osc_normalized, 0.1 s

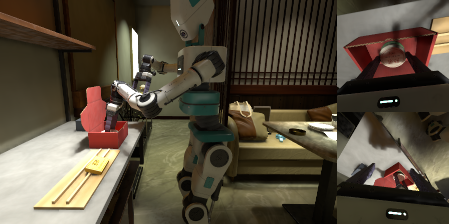R 393 -180 217, 28 20 -94, -59 81 0, 128. L 535 24 54, 25 -3 -97, 10 100 0, 97. Base. Camera 303 1023 373, -9 -97 -21, -100 9 1

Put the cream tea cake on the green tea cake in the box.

[0.000, 0.000, 0.000, 0.000, 0.000, 0.000, -1.00, 0.004, 0.002, -0.034, 0.002, 0.004, 0.000, -0.74, 0.000, 0.000, 0.000]
